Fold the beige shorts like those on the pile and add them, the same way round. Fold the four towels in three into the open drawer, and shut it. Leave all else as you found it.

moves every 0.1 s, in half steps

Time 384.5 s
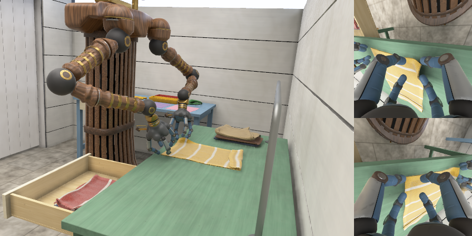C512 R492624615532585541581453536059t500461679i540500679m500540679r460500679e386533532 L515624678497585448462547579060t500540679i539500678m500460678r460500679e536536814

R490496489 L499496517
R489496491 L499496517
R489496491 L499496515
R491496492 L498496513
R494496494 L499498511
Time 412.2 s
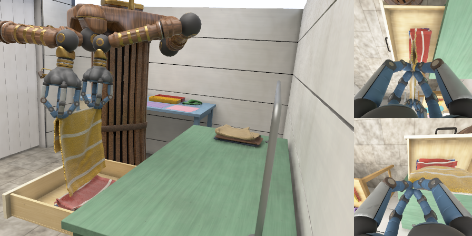C512 R391563514494599484590512541009t500484676i515499676m499513675r490500674e301486568 L410562567494598484591512541013t500517675i516499675m500484675r485501674e513464596

hold
hold
hold
hold
hold
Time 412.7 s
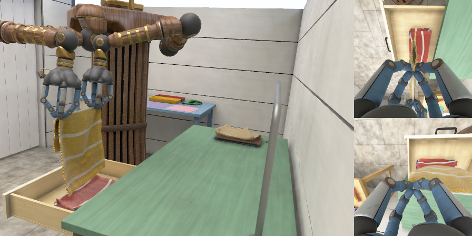C512 R391563514494599484590512541009t500484676i515499676m499513675r490500674e301486568 L410562567494598484591512541013t500517675i516499675m500484675r485501674e513464596

hold
hold
hold
hold
hold
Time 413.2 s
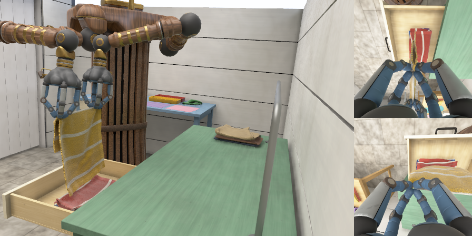C512 R391563514494599484590512541009t500484676i515499676m499513675r490500674e301486568 L410562567494598484591512541013t500517675i516499675m500484675r485501674e513464596

hold
hold
hold
hold
hold
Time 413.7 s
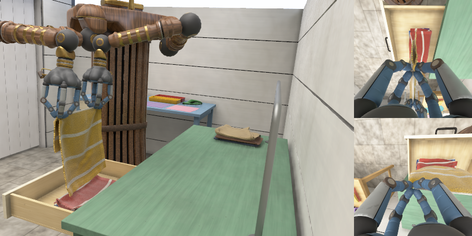C512 R391563514494599484590512541009t500484676i515499676m499513675r490500674e301486568 L410562567494598484591512541013t500517675i516499675m500484675r485501674e513464596

hold
hold
hold
hold
hold
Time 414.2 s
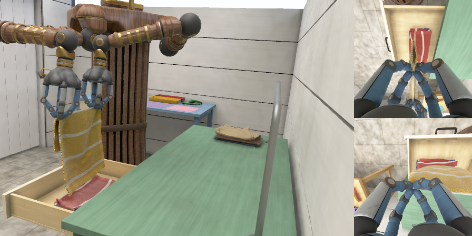C512 R391563514494599484590512541009t500484676i515499676m499513675r490500674e301486568 L410562567494598484591512541013t500517675i516499675m500484675r485501674e513464596

hold
hold
hold
hold
hold
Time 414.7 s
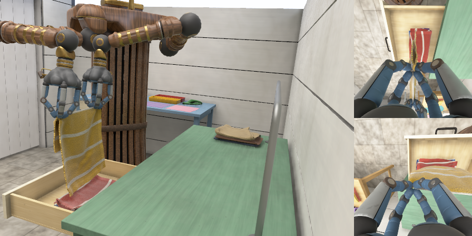C512 R391563514494599484590512541009t500484676i515499676m499513675r490500674e301486568 L410562567494598484591512541013t500517675i516499675m500484675r485501674e513464596

hold
hold
hold
hold
R491500505 L494502506
R483504507 L485506507
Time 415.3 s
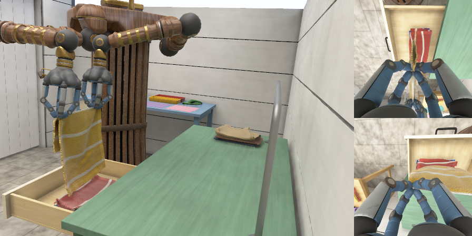C512 R390563515494599484590512541009t500484676i515499676m499513675r490500674e300486569 L410563567494598484590512541013t500517675i516499675m500484675r485501674e513464596

R479506507 L482508508
R481508506 L484508509
R487510506 L488512508
R493512504 L494514506
R497512503 L497514505e491506497
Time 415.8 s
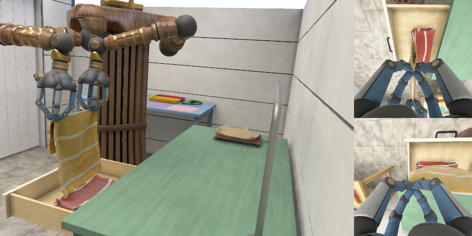C512 R386566516494599484590512541009t500484676i515499676m499513675r490500674e297488573 L405566568494598484590512541013t500517675i516499675m500484675r485501674e508467595

R499514504 L499514504
R499516504 L500516506
R501516504 L504518505
R512510498 L515510500
R525502492 L527504493
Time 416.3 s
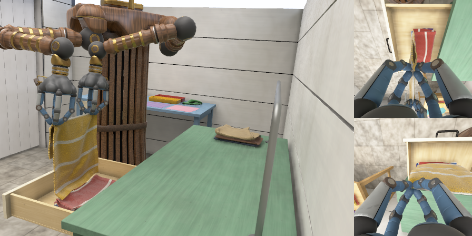C512 R386570516494599484591512541009t500484676i515499676m499513675r490500674e298491572 L405570568494598484591512541013t500517675i516499675m500484675r485501674e508468594

R530500490 L534502493
R531502492 L534502493
R529502493 L530504495e520502504
R527502493 L528504495e518498505
R527506491 L529506493
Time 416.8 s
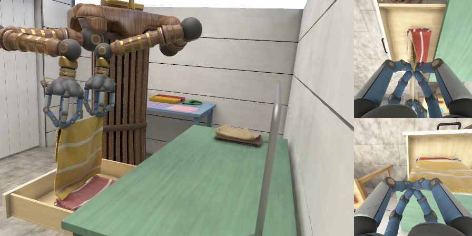C512 R395571512494599484591512541009t500484676i515499676m499513675r490500674e304492565 L414571565494598484591512541013t500517675i516499675m500484675r485501674e515468596

R527508491 L527508493
R527510493e522508478 L527512493
R527512493e522504478 L528514495
R525516494 L526514496
R523516495 L524516496
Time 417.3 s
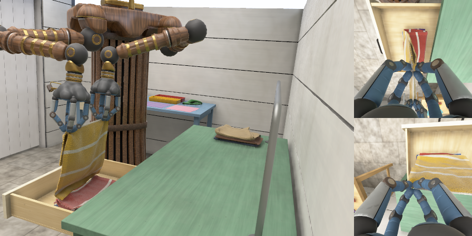C512 R402575510494599484591512541009t500484676i515499676m499513675r490500674e310494559 L421575563494598484591512541013t500517675i516499675m500484675r485501674e521470597

R522516495 L524518496
R521518493 L523520495
R522520495 L522520495
R520522496 L522522497e509512501
R520522496 L520522498e509512501
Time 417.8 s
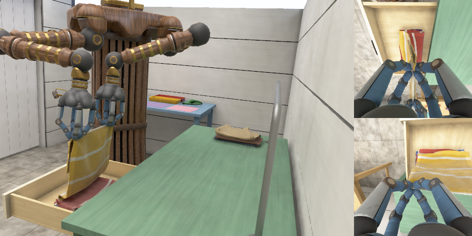C512 R407581508494599484591512541009t500484676i515499676m499513675r490500674e315498555 L427581560494598484591512541013t500517675i516499675m500484675r485501674e525473598

R520520496 L520522498e509514501
R520520496 L520522496e509516501
R520522496 L520522496e511514503
R520522496 L520522498
R520522496 L522522497
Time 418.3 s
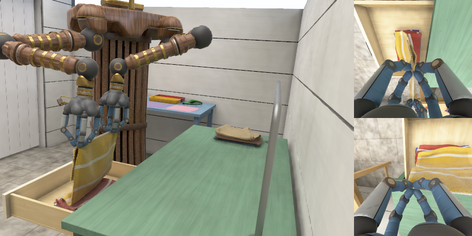C512 R412587506494599484591512541009t500484676i515499676m499513675r490500674e320503552 L432587559494598484591512541013t500517675i516499675m500484675r485501674e528476598

R520520496 L520522498
R518522496 L520524498
R517522494 L520524496
R519522494 L520524496
R520522496 L520524498
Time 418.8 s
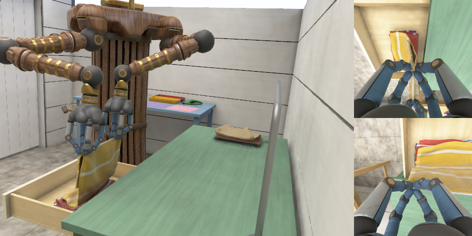C512 R418594504494599484591512541009t500484676i515499676m499513675r490500674e325507549 L437594556494598484591512541013t500517675i516499675m500484675r485501674e531481599

R518522496 L520524498e507514502
R516522497 L518524498e507512502
R516522497 L516524499e507516502
R514524498 L515524500e504522501
R514526498 L514526498e500520500
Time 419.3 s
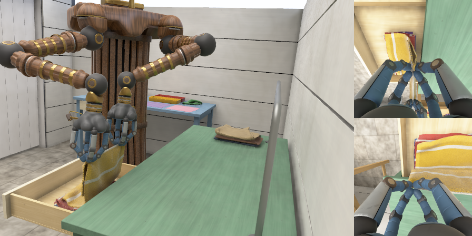C512 R422602502494599484591512541009t500484676i515499676m499513675r490500674e330511547 L442601555494599484591512541013t500517675i516499675m500484675r485501674e533485600

R511524496 L514526498
R510526497 L513526500
R510526499 L511526501
R511526501e517514494 L509528501
R508526499e515512495 L509528501
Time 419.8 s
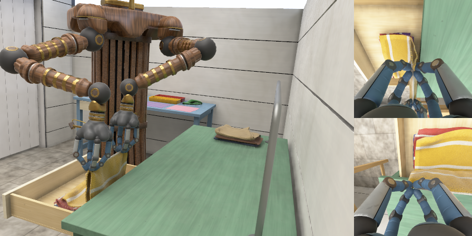C512 R425609501494599484591512541009t500484676i515499676m499513675r490500674e334516546 L445609554494599484591512541013t500517675i516499675m500484675r485501674e534490600

R506526498 L508528499
R504516501 L505518503
hold
L501498504
hold
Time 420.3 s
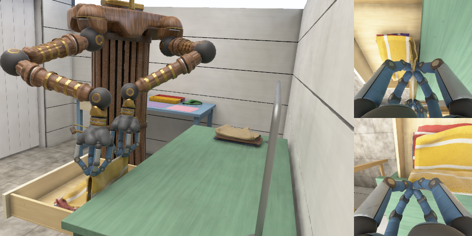C512 R426613501494599484590512541009t500484676i515499676m499513675r490500674e335518546 L446613554494598484591512541013t500517675i516499675m500484675r485501674e534493600

hold
hold
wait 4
R499498503 L499498504
R493506504499500498500 L494506506499500498500
R487512506499500496500 L486512509499500496500
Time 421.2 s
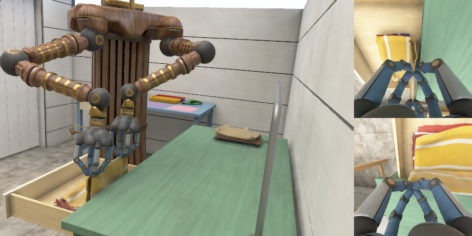C512 R426614501494599484591512541009t500484676i515499676m499513675r490500674e334518547 L445614554495598484591512541013t500517675i516499675m500484675r485501674e533493600

R480512509498500494500 L480514511498500494500e471504488
R478510511496500495500 L478510511496500495500
R476508512496500495500 L478508511496500495500
R476508512498500494500 L479508513498500494500
R478510509498500492500 L479510513498500492500
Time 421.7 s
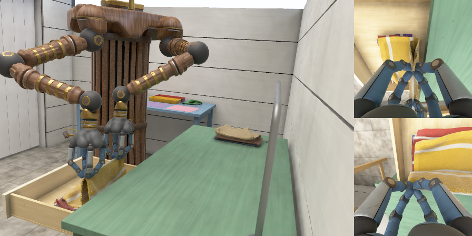C512 R419618503500598482591507540009t500484676i515499676m499513675r490500674e326521552 L439618556500598481591508540013t500517675i516499675m500484675r485501674e525495597

R478510509498500492500 L478512511498500492500
R478512509498500492500 L478512511498500492500
R478512511496500493500 L479512513498500492500
R480512511496500493500 L479514513498500492500
R480512509498500492500 L480514511496498493500
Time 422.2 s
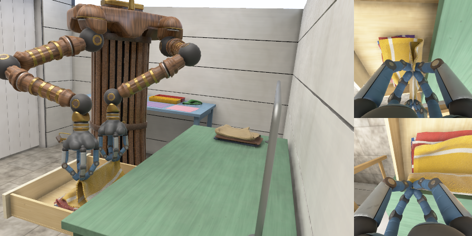C512 R414621505507598479591502540009t500484676i515499676m499513675r490500674e318524560 L433622558507598479591502540013t500517675i516499675m500484675r485501675e516497595

R482514508498500492500 L482514510496500493500e460506492
R482516510496500495500 L482514510498500492500
R482516510496500495500 L481516512498500492500
R482516510498500492500 L483518512498500492500
R482516508498500492500 L482516510498500492500
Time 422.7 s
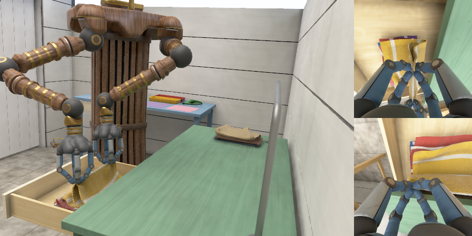C512 R409626507513596477591497540009t500484676i515499676m499513675r490500674e311528568 L429626560514596477591497540013t500517676i516499675m500484675r485501675e505500593

R482516508498500492500 L480516511496500495500
R482516508498500492500 L484518509496500495500
R484516509496500493500 L485518511498500492500
R483516507496500495500 L483518512498500492500t500496498
R482516508498500494500 L482518510498500492500
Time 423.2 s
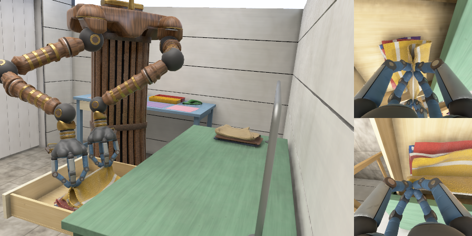C512 R404631509519595474591492541009t500484676i515499676m499513676r490500674e306531576 L424631562519595474591492540013t500517676i516499675m500485675r485501675e496505593

R482518508498500492500 L484516509498500492500
R482516508496500493500 L482516510496500495500e456514501
R482514510496500495500 L481518512496500495500
R482516510498500494500 L483516512498500494500
R484516509498500494500 L483516512498500494500
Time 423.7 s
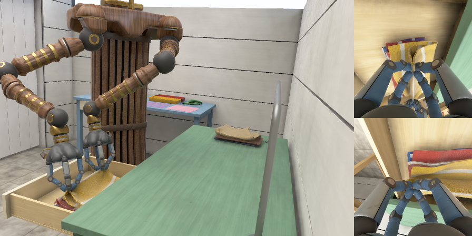C512 R400636511525593473590488541009t500484676i515499676m499513676r490500674e302534584 L419636563525593473591488541013t500517676i516499675m500485675r485502675e486508593

R482514508499500496500t500504498 L482516510496500495500
R482516508499500496500 L480516511
R482516508498500494500 L482516510499500496500
R482514508496500495500 L482516510498500494500
R480514509496500495500m501491495 L482516510498500494500
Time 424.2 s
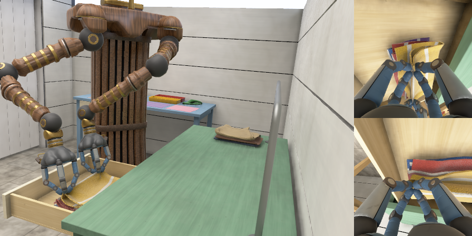C512 R395641512529591471590485541009t500485676i515499676m499513676r490500674e298535591 L415640565529591471590485541013t500517676i516499675m500485675r485502675e478513595

R482514508 L481516512498500494500
R482514508499500496500 L480516511496500495500e457512510
R482516508498500494500 L480514511496500495500e459514511
R482514508498500494500 L484512509e463518510
R489508506 L490508509499500498500i493501497e479512507
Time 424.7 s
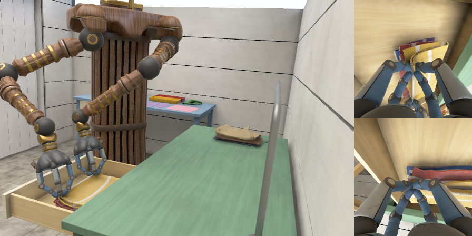C512 R390645514533589470589481542009t500485676i515499676m499513676r490500674e296536596 L410645567533589469589481541013t500517676i516499675m500485675r485502675e468517597

R497500503
hold
hold
hold
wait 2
R499496503t500503499i493501496m501493496r504500498 L497498505t500497499i495501497m500506497r505498498
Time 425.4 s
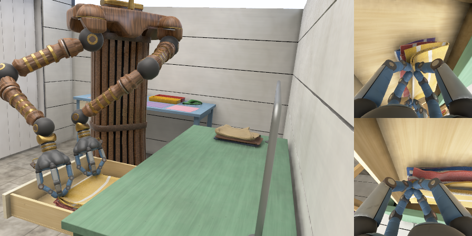C512 R389645514533589470589481542009t500485676i515499676m499513676r490500674e295536597 L409645567533589469589481541013t500517676i516499675m500485675r485502675e467517598

Rt500496501i502501500m501503500r495500501 L497496505t500503501i502501500m500498500r497498501
R497494503t500487502i513501502m501514502r483499503 L496496506t500511502i512501503m500488503r487498503
R497494503t500484503i517501503m501519503r479499504 L496494506t500514503i516501504m500484504r483499504
R497494505t500487502i516501503m500518503r481500504 Lt500513502i515501503m501485503r485500503
R497494505i509501502m500510502r490500502 L497494503t500506501i508500501m500492501
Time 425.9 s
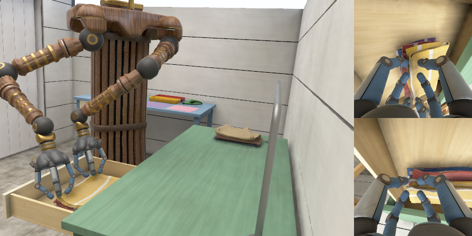C512 R389645515533589470589481542042t500469679i531500679m500531678r470500678e295535597 L408644568533589469589481541043t500532679i531500679m500469679r469500679e467517598

R496494506m500503501r496500501 L497494503i503500500r497500500
R496494506 L495494504m500499500
R497494503
R497494503 L497496505
R497494503 L497494505
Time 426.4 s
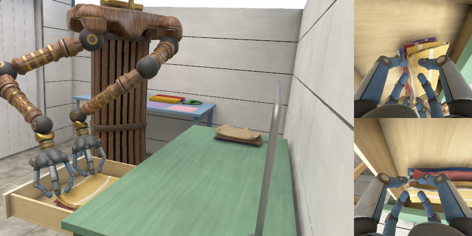C512 R387643515533589470589481541045t500468679i532500679m500532679r468500679e294534598 L407644568533589469589481541045t500533679i532500678m500468679r468500678e466517598

R497496505 L495494504
R497496505 L497494503
R496492506t500497500i503500500m500503500r497500500 L497494503t500503500i503500500m500497500r497500500
R492482507503500503500t500492500i509500500m500509500r491500500 L496484506503500503500t500509500i509500500m500491500r491500500
R486474509507500508500t500488500i512500500m500512500r488500500 L492472509507500508500t500512500i512500500m500488500r488500500
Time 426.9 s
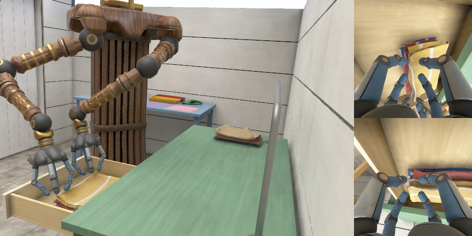C512 R385641516532590471589482541054t500463679i537500679m500537679r463500679e293532598 L405641569531590471589482541055t500538679i537500678m500463679r463500678e467516597

R481468512507500510500 L495464512507498510500
R478466516507498510500m500506500 L499464515507498510500e526476490
R472464517509498510500 L499464517509498508500
R467466521509498510500 L500462519509500508500
R466466524509498508500 L504460520509500510500
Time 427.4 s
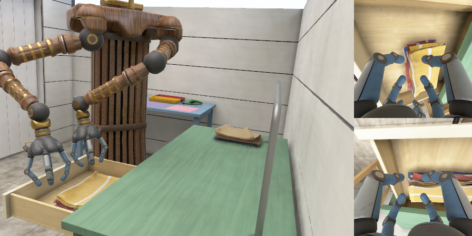C512 R377633521523595478590487541069t500455679i544500679m500544679r456500679e289520595 L405631573524595478591487540070t500545679i545500679m500456679r456500678e475510594

R466466524509500508500 L507460523507498510500
R466466526507500510500 L512460524507498510500e537476492
R468466525507498510500 L511460522509498510500
R470466524509498510500 L515458520509498508500
R471466522509498510500 L519460519509500508500
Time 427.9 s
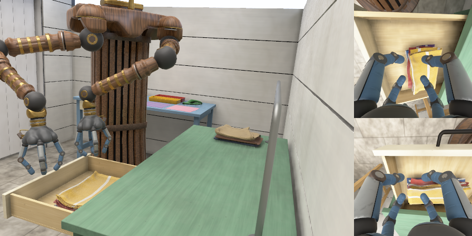C512 R369625526516598485591491541069t500455679i544500679m500545679r456500679e286507595 L407622578516598485591491541070t500545679i545500679m500455679r456500678e487503592

R477466520509498510500 L521462519509500510500
R483468518509500510500 L523462518509498510500e548480499
R490468516509500510500 L528464514509498508500
R495468512509498510500 L532464509509498508500
R504472507509498510500 L535468505509500510500
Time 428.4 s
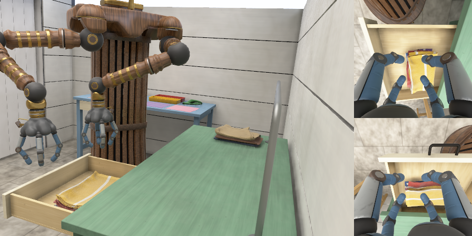C512 R364615531507600494591496541069t500455679i544500679m500545679r456500679e286497592 L414611582507600494591496541070t500545679i545500679m500455679r456500678e503498592

R515474501507500510500e521474455 L540470502509500510500
R527474498507500510500 L542472495509498510500
R531476492507498508500 L541476491507498508500
R523486495506498504500 L528486495504500505500
hold
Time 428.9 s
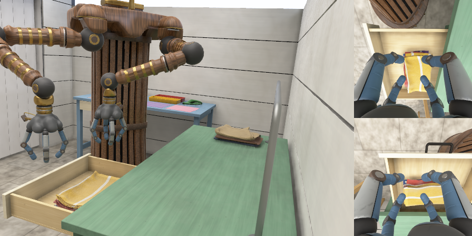C512 R370610530500600500591500542070t500455679i544500679m500545679r456500679e292492580 L424605580500600500591501542070t500545679i545500679m500455679r456500678e519495595

hold
hold
B499499500
B495495496
B486487490
